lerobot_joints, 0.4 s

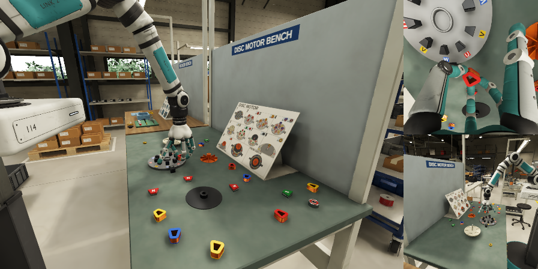R joints -35 49 102 -1 29 82, 491 297 65, 0 -1 -100, 69 -72 1, 31, tips 0 -23 146, 100 -32 140, 14 20 146, -14 19 146, -100 -32 140. Torso joints 840. Base. Camera 441 -465 389, 18 94 -28, 98 -19 -1
{"j1.pos": -34.7, "j2.pos": 48.6, "j3.pos": 102.2, "j4.pos": -1.1, "j5.pos": 29.4, "j6.pos": 81.7, "grip.pos": 20, "thumb_x.pos": 0.0, "thumb_y.pos": -23.1, "thumb_z.pos": 145.7, "index_x.pos": 99.9, "index_y.pos": -32.4, "index_z.pos": 140.0, "middle_x.pos": 13.7, "middle_y.pos": 19.6, "middle_z.pos": 145.9, "ring_x.pos": -13.5, "ring_y.pos": 19.0, "ring_z.pos": 145.8, "little_x.pos": -99.9, "little_y.pos": -32.4, "little_z.pos": 140.0, "t1.pos": 840.4, "forward.pos": 0.0, "left.pos": 0.0, "turn_left.pos": 0.0}

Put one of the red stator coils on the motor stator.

{"j1.pos": -40.7, "j2.pos": 50.8, "j3.pos": 100.0, "j4.pos": 0.2, "j5.pos": 29.3, "j6.pos": 88.6, "grip.pos": 10, "thumb_x.pos": 0.0, "thumb_y.pos": -11.7, "thumb_z.pos": 139.9, "index_x.pos": 99.7, "index_y.pos": -32.3, "index_z.pos": 140.5, "middle_x.pos": 7.7, "middle_y.pos": 10.5, "middle_z.pos": 140.9, "ring_x.pos": -7.7, "ring_y.pos": 10.3, "ring_z.pos": 140.9, "little_x.pos": -99.7, "little_y.pos": -32.3, "little_z.pos": 140.5, "t1.pos": 840.4, "forward.pos": 0.0, "left.pos": 0.0, "turn_left.pos": 0.0}
